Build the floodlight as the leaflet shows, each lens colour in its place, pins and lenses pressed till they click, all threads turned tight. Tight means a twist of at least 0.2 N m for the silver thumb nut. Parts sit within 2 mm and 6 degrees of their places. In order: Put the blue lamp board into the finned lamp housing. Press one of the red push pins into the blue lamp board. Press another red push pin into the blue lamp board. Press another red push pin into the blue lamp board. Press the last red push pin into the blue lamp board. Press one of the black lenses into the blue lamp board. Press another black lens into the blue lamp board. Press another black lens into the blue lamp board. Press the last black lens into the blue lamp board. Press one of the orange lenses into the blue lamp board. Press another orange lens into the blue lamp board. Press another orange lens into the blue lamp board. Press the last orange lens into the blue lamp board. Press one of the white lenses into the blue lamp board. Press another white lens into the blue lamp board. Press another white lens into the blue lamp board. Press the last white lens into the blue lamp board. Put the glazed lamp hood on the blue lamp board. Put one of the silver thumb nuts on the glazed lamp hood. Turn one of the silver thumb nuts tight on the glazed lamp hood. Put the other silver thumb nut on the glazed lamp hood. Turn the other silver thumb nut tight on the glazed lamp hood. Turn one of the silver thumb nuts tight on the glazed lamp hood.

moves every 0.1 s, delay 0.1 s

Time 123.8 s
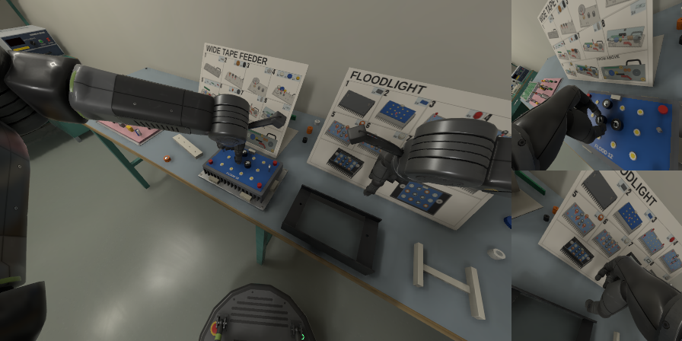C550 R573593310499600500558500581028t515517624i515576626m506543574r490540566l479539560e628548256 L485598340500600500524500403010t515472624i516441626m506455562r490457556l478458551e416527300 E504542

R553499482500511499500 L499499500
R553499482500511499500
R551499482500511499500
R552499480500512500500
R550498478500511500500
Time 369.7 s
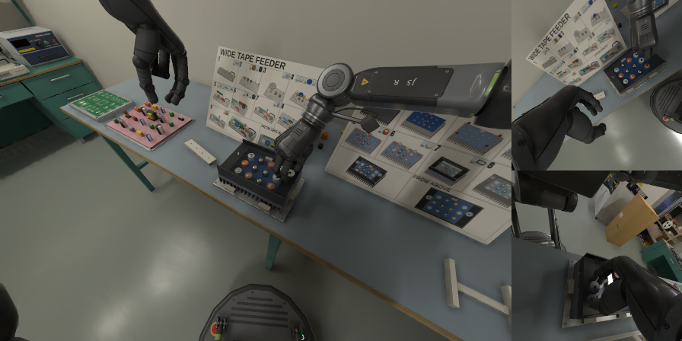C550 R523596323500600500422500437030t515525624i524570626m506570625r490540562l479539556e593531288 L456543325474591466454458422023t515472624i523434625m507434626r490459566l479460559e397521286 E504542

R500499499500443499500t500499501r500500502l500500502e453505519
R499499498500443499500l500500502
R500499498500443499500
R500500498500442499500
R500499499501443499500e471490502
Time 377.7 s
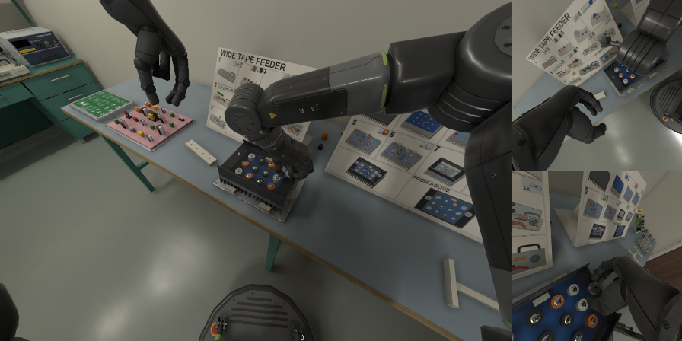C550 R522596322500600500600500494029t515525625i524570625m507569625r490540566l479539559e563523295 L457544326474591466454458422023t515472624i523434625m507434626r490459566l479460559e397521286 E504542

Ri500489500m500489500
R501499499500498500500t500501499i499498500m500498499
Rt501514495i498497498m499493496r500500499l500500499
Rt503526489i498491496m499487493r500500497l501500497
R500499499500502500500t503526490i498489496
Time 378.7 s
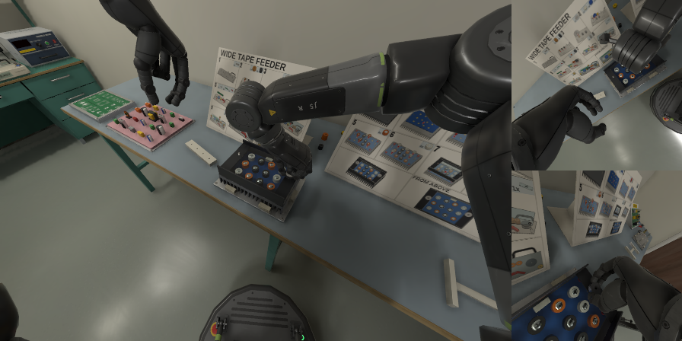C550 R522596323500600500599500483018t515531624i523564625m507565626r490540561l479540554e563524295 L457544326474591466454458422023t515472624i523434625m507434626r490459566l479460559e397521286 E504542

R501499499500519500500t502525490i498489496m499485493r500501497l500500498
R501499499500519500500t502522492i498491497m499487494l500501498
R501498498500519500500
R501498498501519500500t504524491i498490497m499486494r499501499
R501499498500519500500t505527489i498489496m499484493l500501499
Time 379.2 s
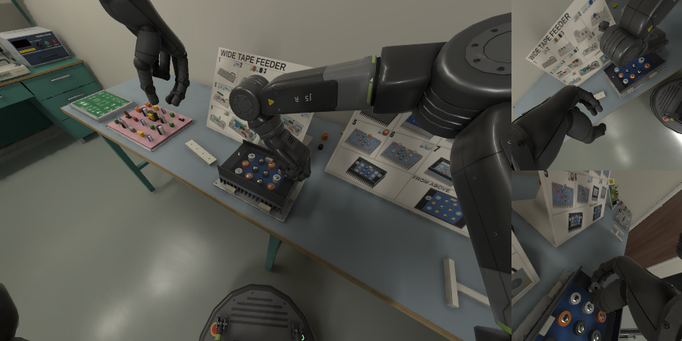C550 R522596323500600500587499451017t513532624i524563625m506565625r490541557l479541552e561527296 L457544326474591466454458422023t515472624i523434625m507434626r490459566l479460559e397521286 E504542

R501498498500519500500t506530487i498487495m499483492
R501498498500519501500t507531486i498486495r500501499
R501498498500519501500e503502500
R501498498500519500500r500501499
R501498498500519500500
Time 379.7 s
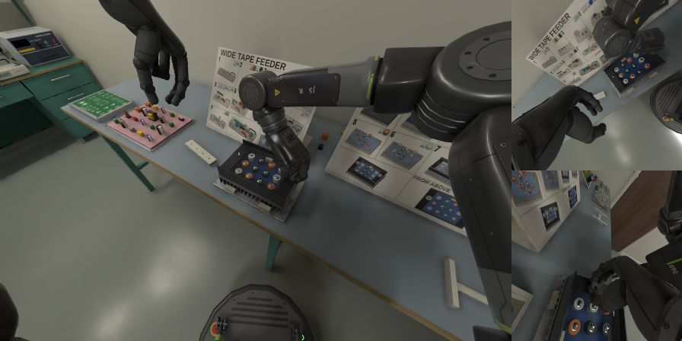C550 R522596323500600500566500425016t512532624i525562624m505564625r490542556l478542551e562528297 L457544325474591466454458422023t515472624i523434625m507434626r490459566l479460559e397521285 E504542

R501498498500518500500
R501498498500512500500
hold
Rt511531486m500483492
hold
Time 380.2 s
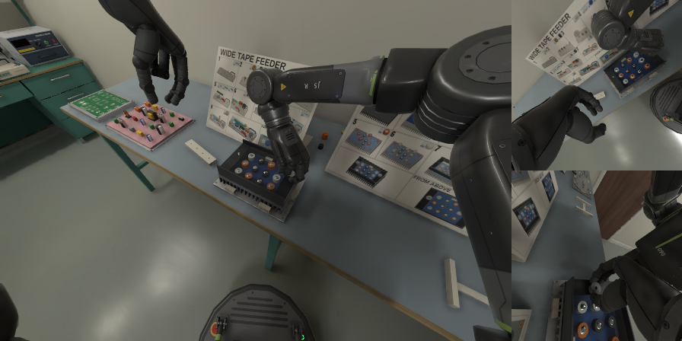C550 R522596322501600499550499414016t511532624i525562624m506565625r490543556l478542551e564529297 L457544325474591466454458422023t515472624i523434625m507434626r490459566l479460559e397521285 E504542

hold
R500498499501494501500t506516495i498494498m499491497
R500498499501486501500t499500500i500499500m499500500
R500498499500475500500t499499500i500501500m500501500
R500499499500467500500t499499500i500501500m500501500
R500499499500464500500t499499499i500501499m500502499e494491497
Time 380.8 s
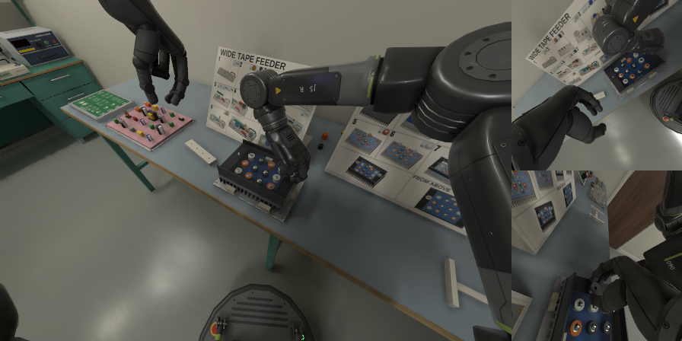C550 R522596323500600500570499429020t511530624i526564625m506566626r490543556l478542551e562529297 L456544325474591466454458422023t515472624i523434625m507434626r490459566l479460559e397521286 E504542

R500499499500464500500t500498500i500502500m500503500
R501499498500467500500t502493500i499506500m500506500r500500503l500499503
R501499498500472500500t503494500m500504500r500499504
R501499499501484500500i499503501m501501500r500498507l501498506
R501499499500494500500t502499501i499500501
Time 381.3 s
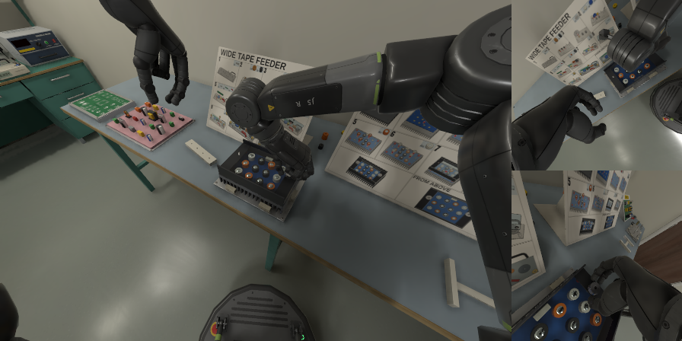C550 R522596322500600500597500477032t513524624i525570625m506572625r490542559l478541553e562525296 L457544326474591466454458422023t515472624i523434625m507434626r490459566l479460559e397521286 E504542

Rt502500501r500501503l500500503
Rm500499500r500500502l500500502
Rr500500502l500500502
Rt500506500i500493500m500494500r500499503l501499502
R501499499501499500500t500512500i500488500m500489500
R501499499501498500500t500512500i500493500m500488500
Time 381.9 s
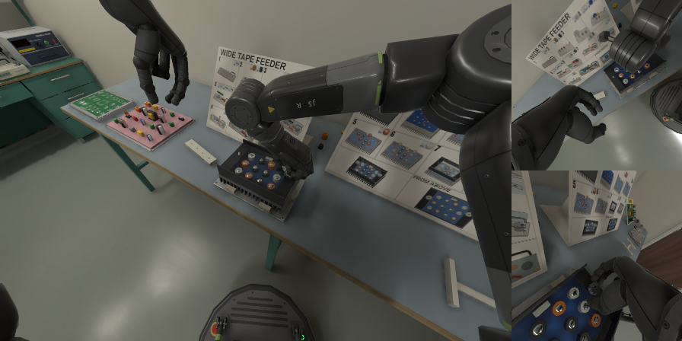C550 R522596322500600499598500479025t515526625i524566626m507567625r490541566l479539559e562524295 L457544326474591466454458422023t515472624i523434625m507434626r490459566l479460559e397521286 E504542

Rt500502499i499499499m500500499
R500499499500498501500t501513495i498492497m499494496r500500499l500500499
Rt503525490i497485495m499488494r500500497l500500498
R500499499500499500500t504533485i497480493m499482492l501500497
R500499499500500500500t503532486r500500497
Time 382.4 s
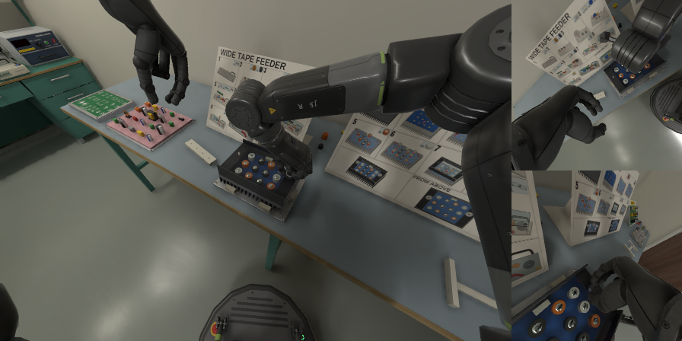C550 R522596322500600500598500482017t515531624i524563626m506564625r490540564l479539558e563524295 L457544326474591466454458422023t515472624i523434625m507434626r490459566l479460559e397521286 E504542

R501499499500503500500t502524491i497485495m500487495r500500497l501501497
R501498499500506500500t501522492i497487495m500488495r500500497
R501498499500510500500r500500497l500500498
R501499499500514500500r500500497l500500498
R501499499500518500500l500500498
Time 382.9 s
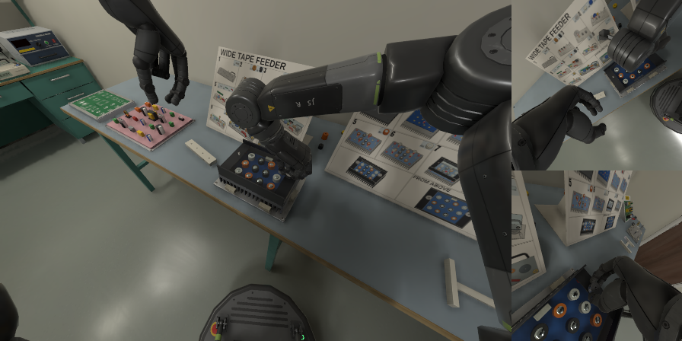C550 R522596322500600500596500472017t514531624i524562626m506564625r490540560l479539554e562525296 L457544326474591466454458422023t515472624i523434625m507434626r490459566l479460559e397521286 E504542

R501499499500519500500t504523492m499487495r500501497l500501498
R501498498500519500500t506524491i498487496
R501498498500519500500t507527489i497485495m499485493l500501499
R500498498500519500500t509530487i497484494m499483492r499501499l500501499
R500498498500519501500t510532486i496484494m499482492
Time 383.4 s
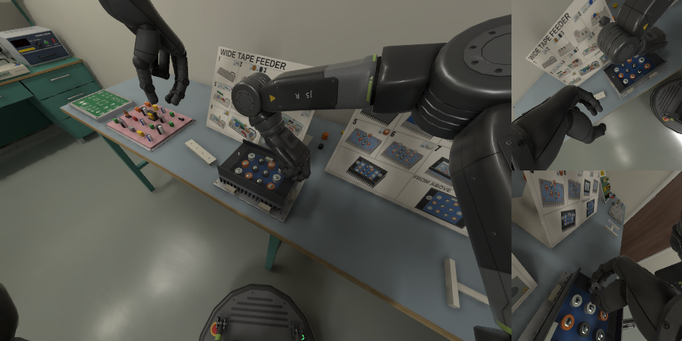C550 R522596323501600500582499443016t510532624i525560625m506565625r490541557l479541552e562527296 L457544325474591466454458422023t515472624i523434625m507434626r490459566l479460559e397521285 E504542

R500498498500519501500t512531486r500501499l500501499e501501500
R501498498500519501500r500501499
R500498498501519500500
R500498498500519500500t514532486
R500498498500516500500
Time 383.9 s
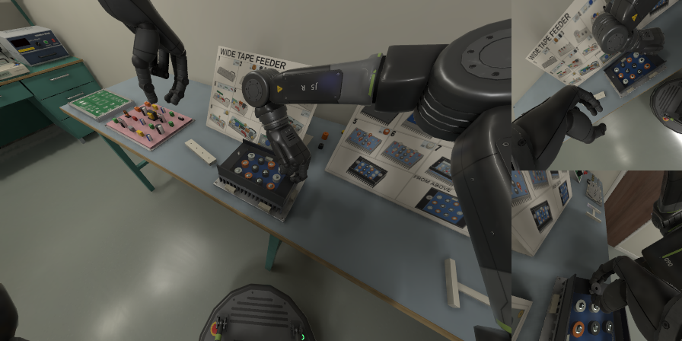C550 R523596322501600500559500419015t508532623i524560625m506565625r490542556l478542551e563528297 L456543325474591466454458422023t515472624i523434625m507434626r490459566l479460559e397521285 E504542

R500498498500509501500
Rt516532486r500501500
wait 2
Rt509517495i498492497m500490496
Rt499500500i500499500m500499500r500499500
R499498498t500499500i500501500m500501500
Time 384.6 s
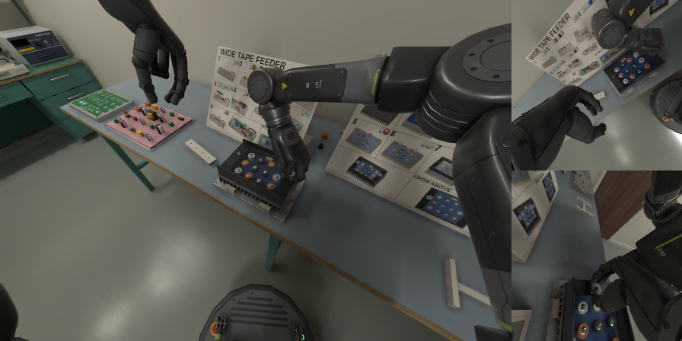C550 R523596322500600500550499414016t508531623i524560625m506565626r490543556l478542551e564529297 L456543325474591466454458422023t515472624i523434625m507434626r490459566l479460559e397521285 E504542

Rt501499500i500502500m500502500
Rt501499500i499502500m500502500
Rt501498500i499502500m500502500
Rt504491500i500509499m500507499r500499503l500499503
Rt505487501i500516499m500512500r500499504
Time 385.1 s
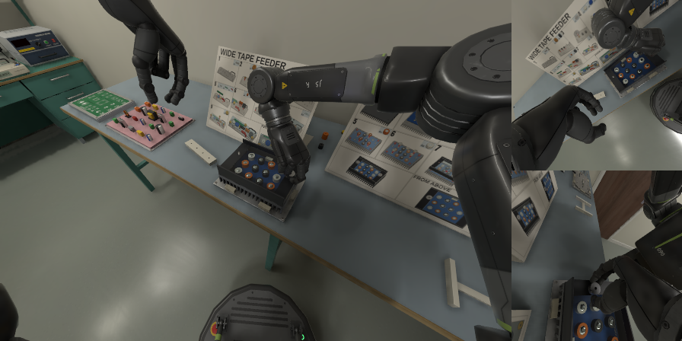C550 R522596322500600500550500413023t508528624i524564626m506568626r490542556l478542551e564529297 L456543325474591466454458422023t515472624i523434625m507434626r490459566l479460559e397521286 E504542

Rt505489501i499516499m500509500r500497505l501498506
Rt504494500i499507500m500504500r500499506l500499503
hold
Ri500498501m500499500r500501503l500500502
Rr500500502
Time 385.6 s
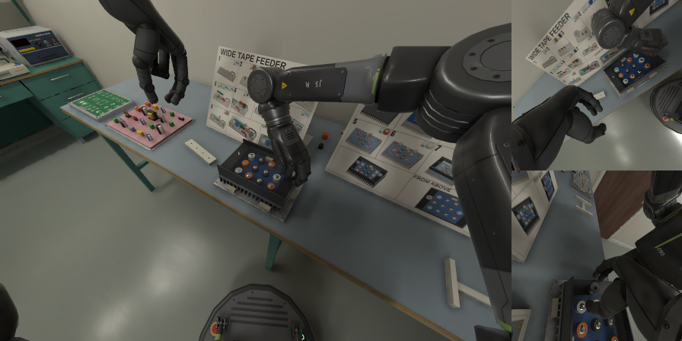C550 R522596322500600500550500413047t514516624i524578625m506578625r490540564l478540556e564529297 L457543325474591466454458422023t515472624i523434625m507434626r490459566l479460559e397521286 E504542

Ri500499500
R501498499l500500502
R501497499
R501495499l501500501
R501492499
R501488499
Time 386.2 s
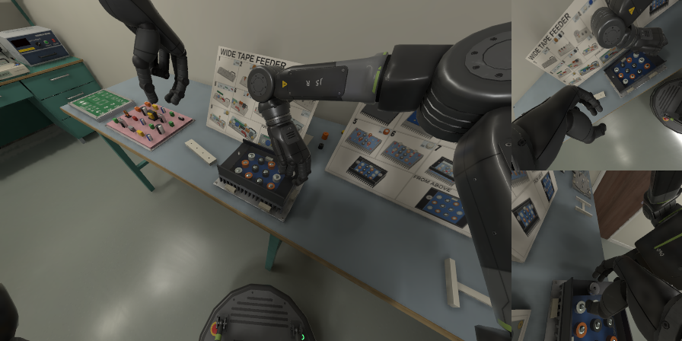C550 R522595322500600500550500413046t515516624i524577625m506577626r490540566l479540559e564529297 L457543325474591466454458422023t515472624i523434625m507434626r490459566l479460559e397521286 E504542

R501485499
R506483497500498500500
R514482494500496500500
R521483493500494500500
R522485493500494500500
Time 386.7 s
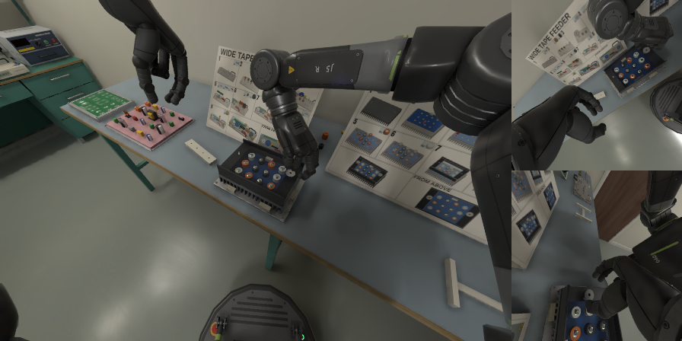C550 R526587321500600500553500415046t515516624i524577625m506577626r490540566l479540559e567525295 L457543325474591466454458422023t515472624i523434625m507434626r490459566l479460559e397521286 E504542

R517488494500495500500
R509493496
hold
hold
hold
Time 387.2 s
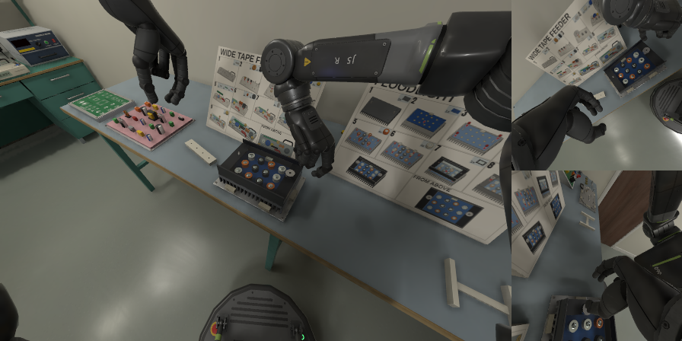C550 R531583320500600500558500418046t515516624i524577625m506577626r490540566l479540559e572522292 L457543325474591466454458422023t515472624i523434625m507434626r490459566l479460559e397521286 E504542

hold
B501497495
B503493486
B505487475
B507482465
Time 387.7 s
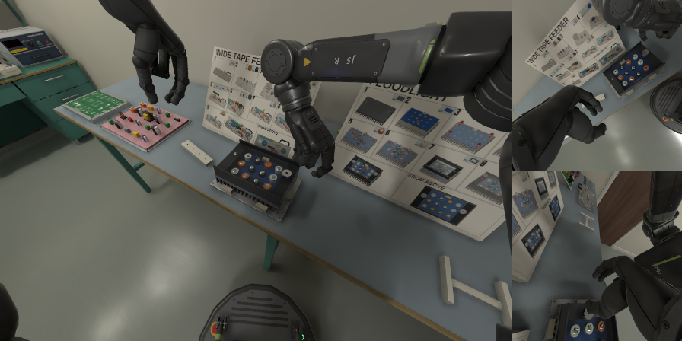C550 R531583320500600500558500418046t515516624i524577625m506577626r490540566l479540559e572522293 L457543326475591466454458422023t515472624i523434625m507434626r490459566l479460559e397521285 E504542

B509476456
B510472448
B511467441
B512464433
B514461427
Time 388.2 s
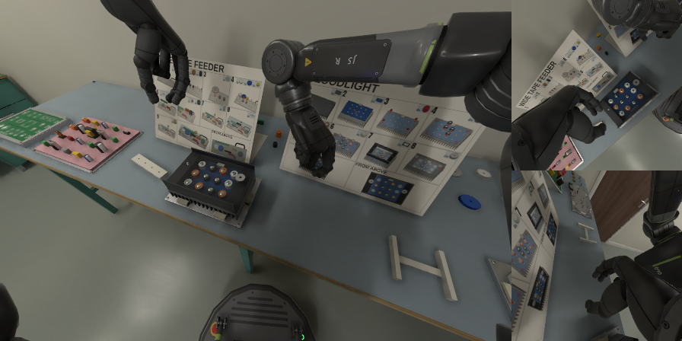C550 R532583320500600500558499418046t515516624i524577625m506577626r490540566l479540559e569522293 L457544325475591466454458422023t515472624i523434625m507434626r490459566l479460559e394521283 E504542

B514459422
B515456418
B514455416
B515454417
B515454416
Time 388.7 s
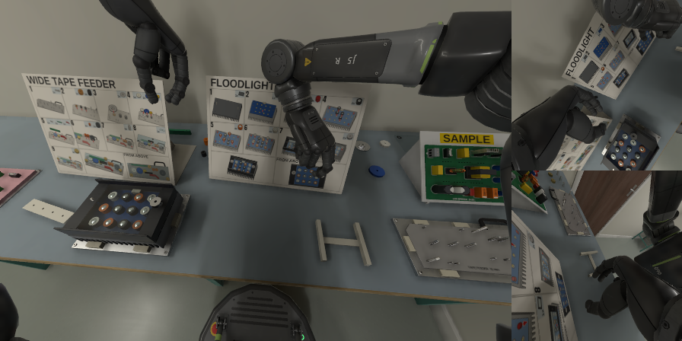C550 R531583319500600499558499418046t515516624i524577625m506577626r490540566l479540559e567522293 L457544325474591466454458422023t515472624i523434625m507434626r490459566l479460559e392521281 E504542

B514456419
B513459422
R499499498 B513461427
B513464433
B511467439
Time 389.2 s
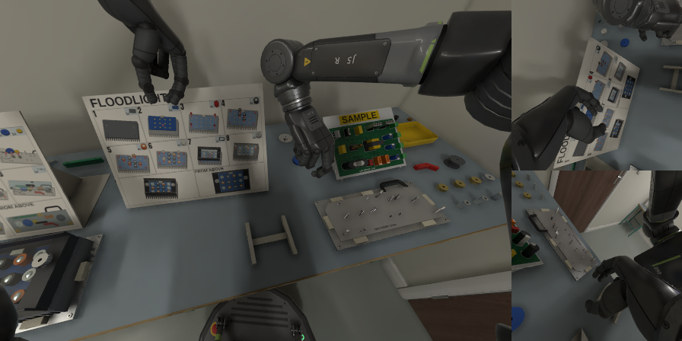C550 R531583319500600500558500418046t515516624i524577625m506577626r490540566l479540559e568522293 L456543325474591466454458422023t515472624i523434625m507434626r490459566l479460559e393521282 E504542

B510471446
B509476455
B507481465
B505487475
B503492485
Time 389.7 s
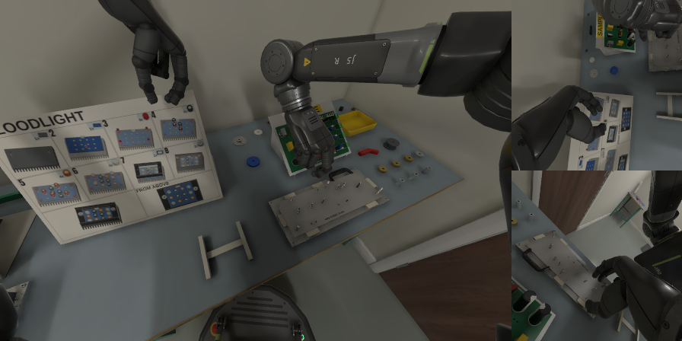C550 R531583319500600500558500418046t515516624i524577625m506577626r490540566l479540559e570522293 L456543325474590466454458422023t515472624i523434625m507434626r490459566l479460559e394521284 E504542

hold
hold
hold
hold
hold
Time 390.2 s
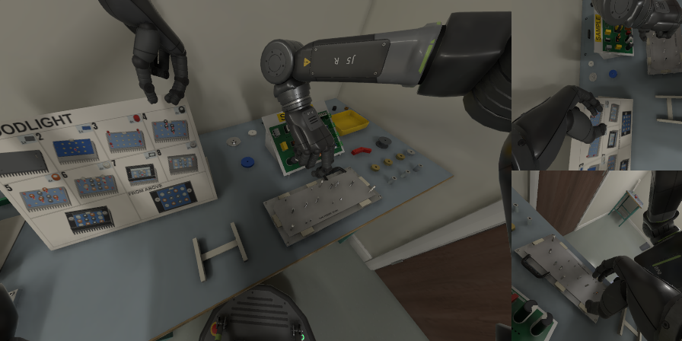C550 R531583320500600500558500418046t515516624i524577625m506577626r490540566l479540559e572522293 L457543325474591466454458422023t515472624i523434625m507434626r490459566l479460559e397521286 E504542

hold
hold
hold
R511500503500496500500
R522501507500491500500e508496496
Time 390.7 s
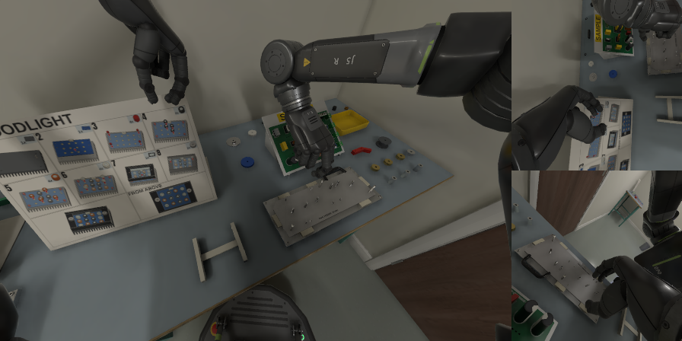C550 R531583320500600500558500419046t515516624i524577625m506577626r490540566l479540559e572522293 L457543325474591466454458422023t515472624i523434625m507434626r490459566l479460559e397521286 E504542

R534502511500487500500e509487491
R541502514501484500500e510484489
R546503516500482500500e519492489
R547503516500481500500e523500492
R547503516500481500500e525503492
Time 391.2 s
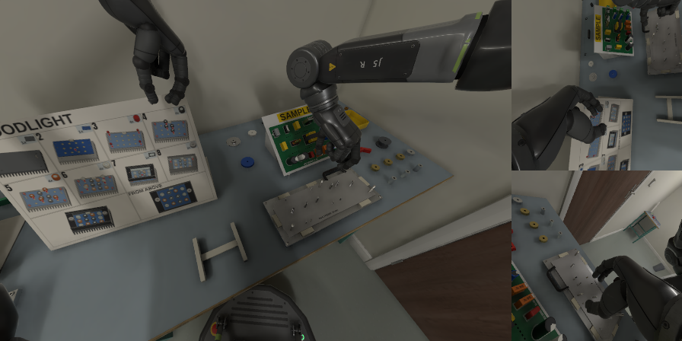C550 R550585327500600499577500436046t515516624i524577625m506577626r490540566l479540559e578518289 L457544325474591466454458422023t515472624i523434625m507434626r490459566l479460559e397521286 E504542

R546503516501482500500e525503491
R547504517501482500500e525502489
R547503517501481500500e525504489
R547503516500481499500e524504488
R547503517500481499500e527510488
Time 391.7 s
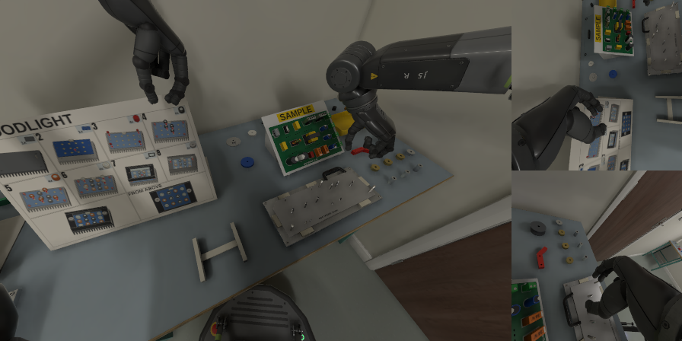C550 R574587336499600500594500465046t515516624i524577625m506577626r490540566l479540559e591519283 L456543325474591466454458422023t515472624i523434625m507434626r490459566l479460559e397521286 E504542

R546502517501481500500
R546504516501481500500
R546503516501481500500
R546503517501482500500
R546503517501482500500e525518486
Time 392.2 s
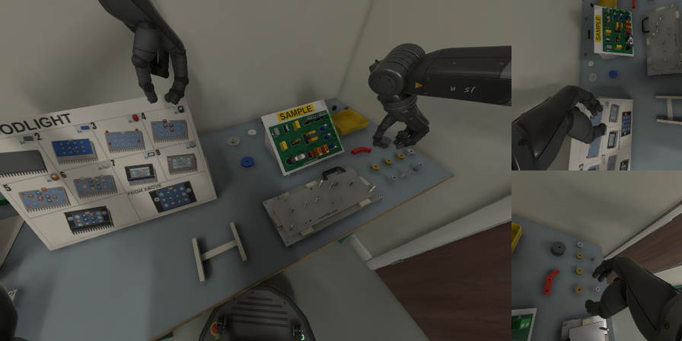C550 R598589344499600499600500498046t515516624i524577625m506577626r490540566l479540559e604523276 L456543325474591466454458422023t515472624i523434625m507434626r490459566l479460559e396521286 E504542

R546503517501481499500e524522488
R545504516501481500500e522522488
R544505516501481500500e519522489
R542507515501481500500
R540510514501481500500
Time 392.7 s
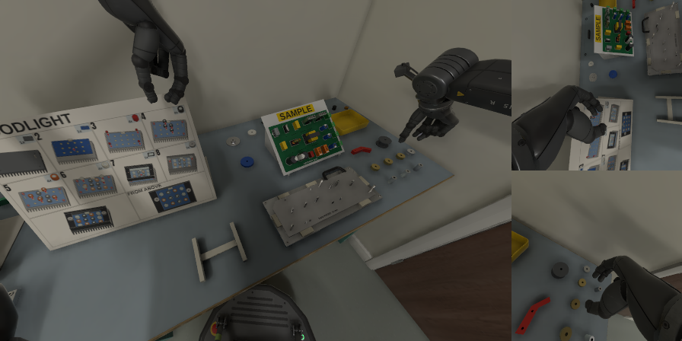C550 R621592353500600499595500531046t515516624i524577625m506577626r490540566l479540559e616532269 L456543325474591466454458422023t515472624i523434625m507434626r490459566l479460559e396520286 E504542

R536510514501482500500
R533514513501482500500
R527519511501482500500
R519523508501483500500
R510523504501486500500
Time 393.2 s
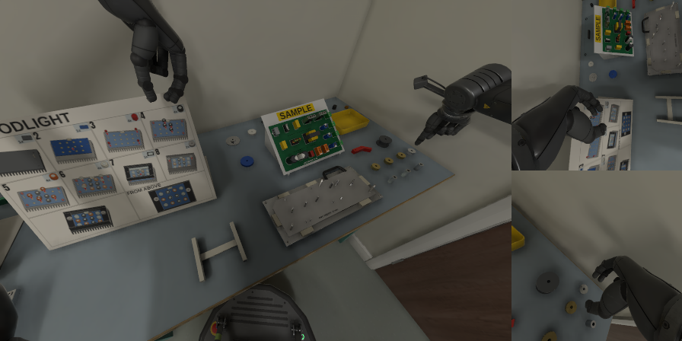C550 R638600359500600499580500559046t515516624i524577625m506577626r490540566l479540559e620540266 L456543325474591466454458422023t515472624i523434625m507434626r490459566l479460559e396521286 E504542

R503520501501490500500
R500512500501495500500
hold
hold
hold
hold
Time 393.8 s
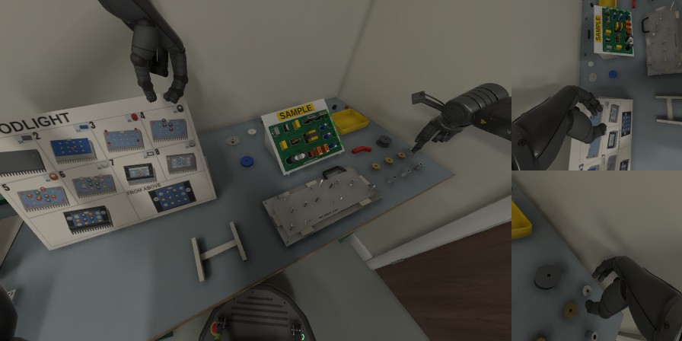C550 R640607360500600500573500569046t515516624i524577625m506577626r490540566l479540559e622545264 L456543325474591466454458422023t515472624i523434625m507434626r490459566l479460559e396521286 E504542

R498498499
hold
R498497499
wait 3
R498505500t500505500i500495500m500495500
R498511500
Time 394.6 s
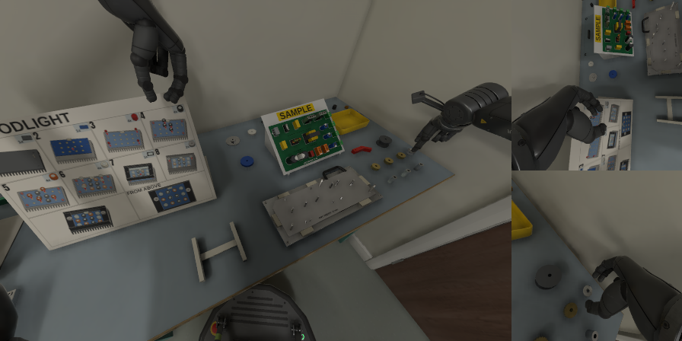C550 R640607360500600500573500569046t515516624i524577625m506577626r490540566l479540559e622544264 L456543325474591466454458422023t515472624i523434625m507434626r490459566l479460559e396521286 E504542

R498513500i500495500m500495500
R499511500t500503500i500496500m500495500
R499509499t500503500i500496500m500495500
R499506499t500503500i500496500m500495500
R499502499t500503500i500496500m500494500
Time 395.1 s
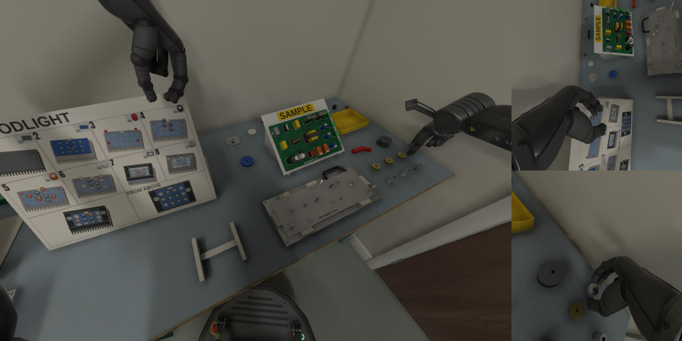C550 R640613360500600500573500569033t515522624i524570625m506569626r490540566l479540559e622547266 L456543325474591466454458422023t515472624i523434625m507434626r490459566l479460559e396521286 E504542

Rt500503500i500496500m500495500
Rt500504500i500496500m500494499
Rt500504500i500495500m500494499
Rt500504500i500495500m500495500
Rt500499500i500495500m500501500
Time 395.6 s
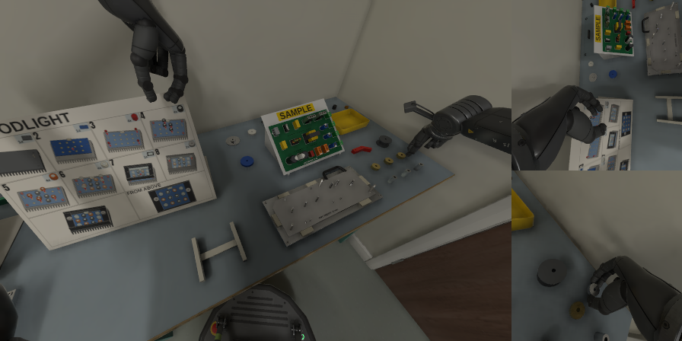C550 R640614361500600500573500569022t515526624i524564625m506562625r490540566l479540559e622547266 L456543325474591466454458422023t515472624i523434625m507434626r490459566l479460559e396521286 E504542

R499497499i500495500
R499495499t500504499i500499499m500497498
R499490499t501511498i499499499m500494498r500500499l500500499
R499485499500499500500t501510498m500495499r500500497l500500497
R499477499500496500500t501509498i499497499
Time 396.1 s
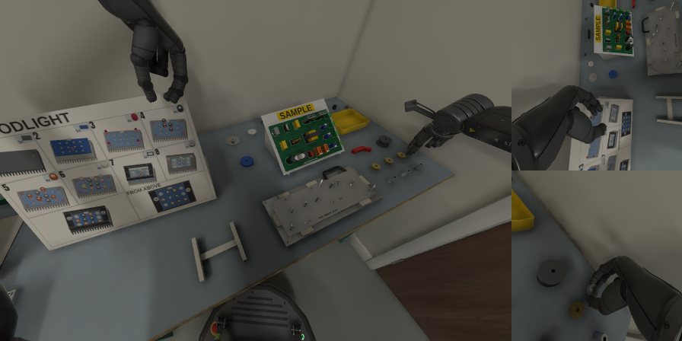C550 R640613360500600500573500569020t515526624i524561625m506561625r490540565l479540559e622547265 L456543325474591466454458422023t515472624i523434625m507434626r490459566l479460559e396521285 E504542

R496471498500492500500m500495498r500500497
R488466495500487500500m500494498r500500497l500500498e505487489
R477465491500483500500l501501498
R466468486500481500500r500500497l501501498
R458475483500480500500t500509498r500500497l500501498
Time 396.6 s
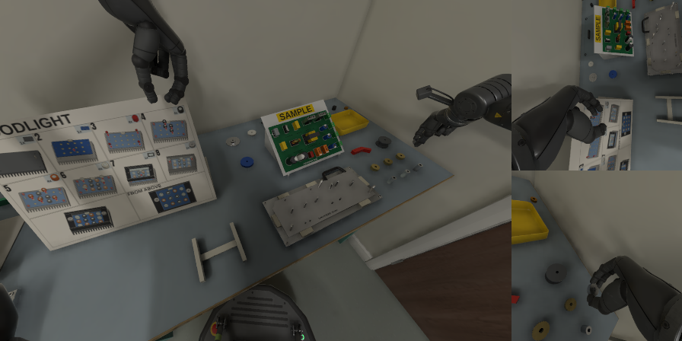C550 R635599359500600500560500580019t515527624i523561625m507561626r490540561l479540555e624542260 L456543325474591466454458422023t515472624i523434625m507434626r490459566l479460559e396521286 E504542

R452480482500480500500
R449484481500481501500t500511498i499495499m499494498r500501498l500500498
R448488479499481501500t500512497m499493497l500501498
R446489478499481500500e503497491
R446491478500482500500r499501499e501494494
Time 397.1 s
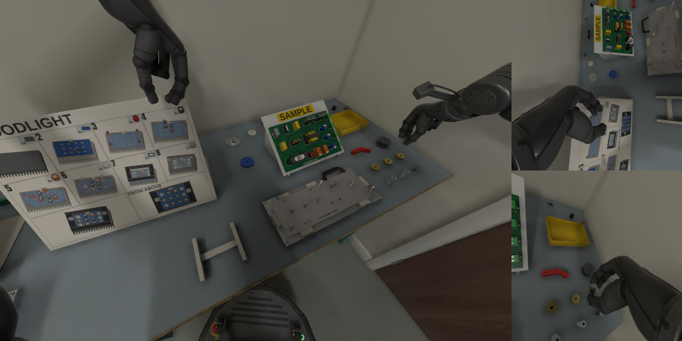C550 R612590351500600500529500596019t515527624i523561625m506561626r491541557l479541552e629541251 L456543326474591466454458422023t515472624i523434625m507434626r490459566l479460559e396521286 E504542

R445492479500482501500
R447493479500483501500
R447492479500483500500r500502499
R446492479499482500500
R446492479499482501500e494490508
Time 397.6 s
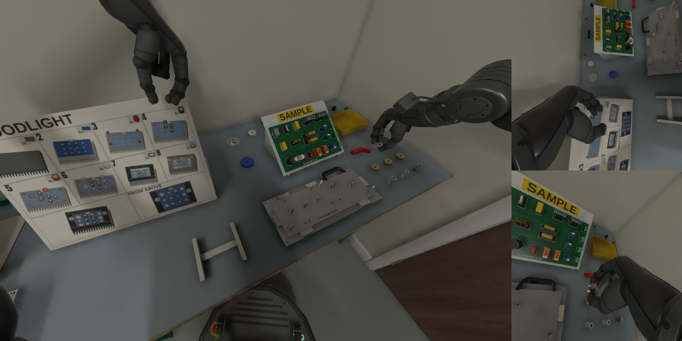C550 R585587340500600500498500600018t515527624i523561626m506561625r490542556l478542551e629539250 L456544326474591466454458422023t515472624i523434625m507434626r490459566l479460559e396521286 E504542

R448493480500483501500
R453493481500485500500
R461494484500487500500
R471495488500490500500
R484498493
